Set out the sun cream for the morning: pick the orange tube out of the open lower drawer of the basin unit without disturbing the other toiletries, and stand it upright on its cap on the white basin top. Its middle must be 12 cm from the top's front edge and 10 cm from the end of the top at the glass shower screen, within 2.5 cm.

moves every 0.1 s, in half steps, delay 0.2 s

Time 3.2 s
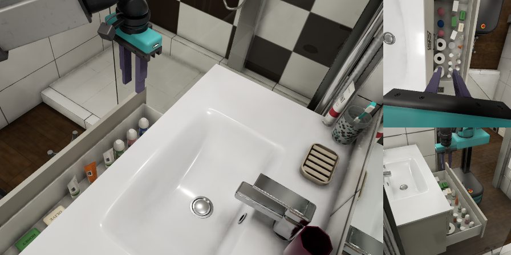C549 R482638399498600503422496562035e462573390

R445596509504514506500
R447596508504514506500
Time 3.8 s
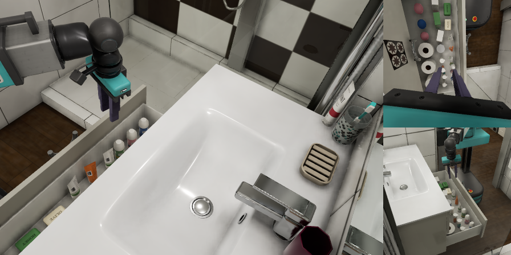C549 R464670402493599508433489574035e447600388

R458600500504510502500
R461602499504510502500
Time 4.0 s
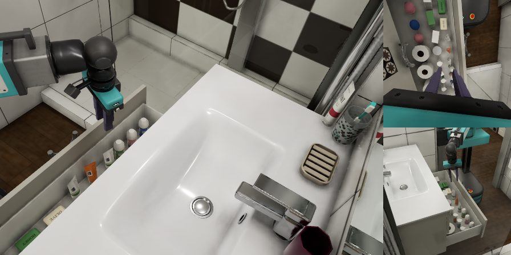C549 R460681402492599510438487577035e443610387

R463602498503508504500
R465602494501506503500
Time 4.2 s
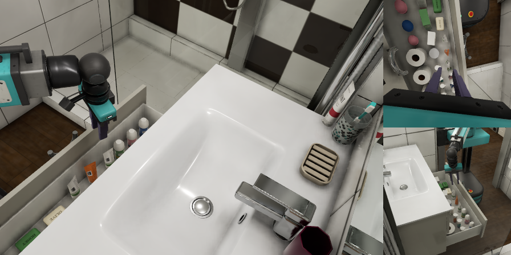C549 R455692402492599512440486579035e438619386

R466602492
R469594492
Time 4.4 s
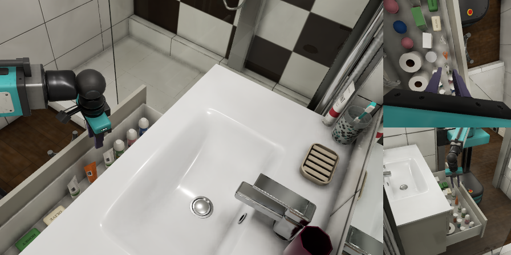C549 R451703402491599513443484581035e435628385

R475580492
R481560493
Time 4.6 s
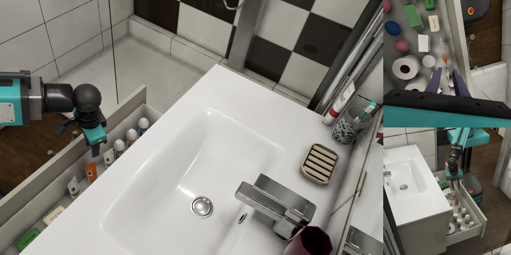C549 R447715401491599513444484581035e432638384

R487542494
R493524497
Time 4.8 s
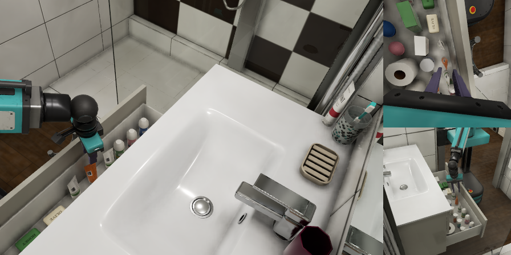C549 R445723400491599513444484581035e429645383

hold
R500500500
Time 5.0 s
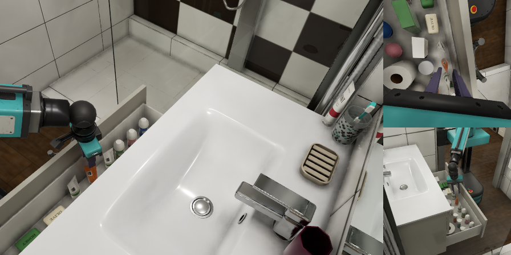C549 R444727399491599513444484581035e428649382

hold
hold
R500508500500498500500
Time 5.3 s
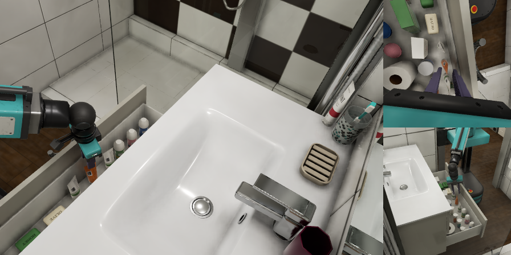C549 R444727399491599513444484581035e428650382

R499522502500494500497
R498538504500492500500
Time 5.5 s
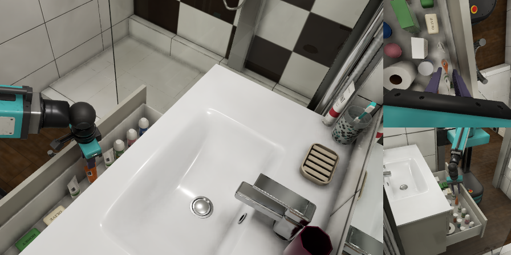C549 R444727399491599513443484581035e428650382

R498550504500490500500
R498554504500492500500
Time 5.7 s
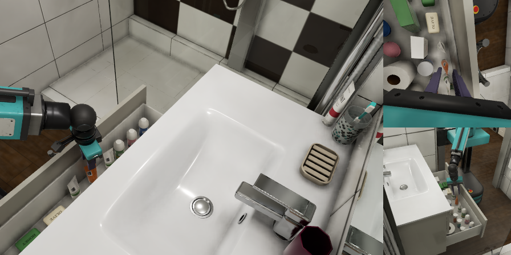C549 R443730399490599513441484579035e428652382

R496550505500496500497
R498538504
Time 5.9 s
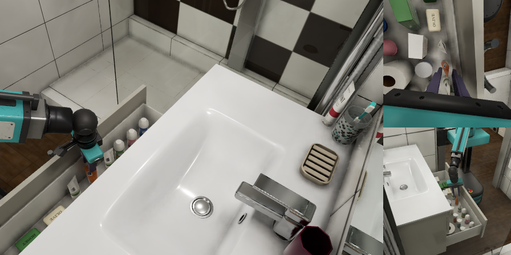C549 R443736400490599512438484577032e429656383

R498528504500500500497
R499516502
